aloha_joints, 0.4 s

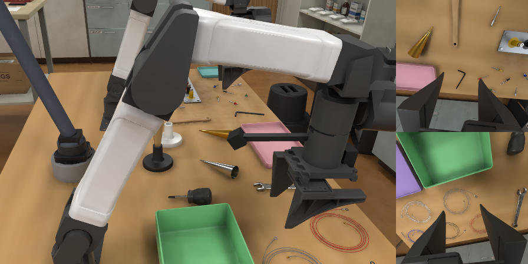R joints 1 27 71 84 91 1, 397 -294 121, -4 -1 -100, -1 100 -1, 75. L joints 1 20 82 74 90 0, 395 294 117, 7 -1 -100, 1 100 -1, 75. Camera 203 -725 493, 11 87 -47, 99 -10 4
[0.015, 0.343, 1.426, 1.299, 1.565, 0.008, 1.00, 0.023, 0.474, 1.246, 1.465, 1.582, 0.012, 1.00]

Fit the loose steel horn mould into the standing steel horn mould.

[0.015, 0.343, 1.426, 1.299, 1.565, 0.008, 1.00, 0.023, 0.474, 1.246, 1.465, 1.582, 0.022, 0.95]
